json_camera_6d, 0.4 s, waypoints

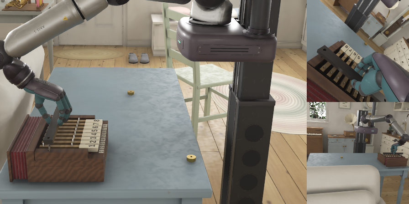R -277 48 1292, 6 92 39, 98 -13 15, 18, tips 16 32 124, 21 66 125, 4 64 125, -12 62 121, -27 62 109. Base. Camera 1431, 2 -93 -36
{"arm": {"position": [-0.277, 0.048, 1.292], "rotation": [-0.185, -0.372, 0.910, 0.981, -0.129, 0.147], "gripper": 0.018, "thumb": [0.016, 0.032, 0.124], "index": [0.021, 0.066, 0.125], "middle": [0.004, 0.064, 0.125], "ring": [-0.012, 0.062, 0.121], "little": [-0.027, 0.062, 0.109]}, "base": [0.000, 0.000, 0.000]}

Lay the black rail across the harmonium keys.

{"arm": {"position": [-0.278, 0.055, 1.293], "rotation": [-0.186, -0.392, 0.901, 0.979, -0.156, 0.133], "gripper": 0.003, "thumb": [0.017, 0.062, 0.110], "index": [0.020, 0.047, 0.119], "middle": [0.005, 0.054, 0.121], "ring": [-0.012, 0.059, 0.120], "little": [-0.027, 0.063, 0.109]}, "base": [0.000, 0.000, 0.000]}
